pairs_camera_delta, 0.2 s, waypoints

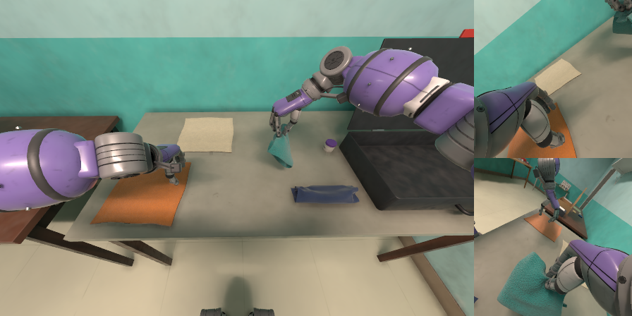R 146 -86 529, -1 66 75, -100 0 -1, 2, tips 16 35 125, 20 52 126, 2 51 127, -13 47 122. L -180 44 487, 0 65 76, 0 76 -65, 50, tips 15 -15 124, 21 -79 125, 4 -79 125, -13 -80 122. Base. Head 0 49. Camera 519, 0 -66 -75

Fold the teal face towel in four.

R: position x=+24 y=+13 z=+12 rotation rx=-0.1 ry=+0.1 rz=-0.1 grip=-2 thumb thumb_x=+2 thumb_y=+32 thumb_z=-14 index index_x=-1 index_y=-20 index_z=-9 middle middle_x=+2 middle_y=-10 middle_z=-6 ring ring_x=+0 ring_y=+0 ring_z=+0 | L: position x=+0 y=+0 z=+0 grip=+1 thumb thumb_x=+0 thumb_y=+0 thumb_z=+0 index index_x=+0 index_y=+0 index_z=+0 middle middle_x=+0 middle_y=+0 middle_z=+0 ring ring_x=+0 ring_y=+0 ring_z=+0 | base forward=+0 left=+0 turn_left=+0.0
